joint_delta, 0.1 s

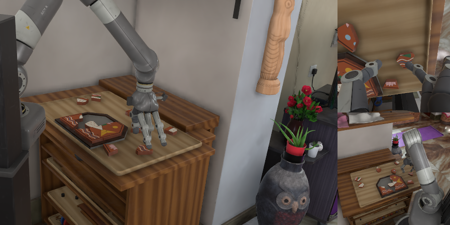R joints 25 35 -41 116 19 48 51, 299 -412 67, -3 -1 -100, -86 -52 3, 63, tips 0 -44 176, 30 125 157, 0 42 178, -30 125 157. Torso joints 710. Base. Camera -999 -486 706, 92 -2 -38, 3 -99 10

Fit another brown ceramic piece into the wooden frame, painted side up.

R508527464501545507591501t500500500i500500500m500500500r500500500 B500500500
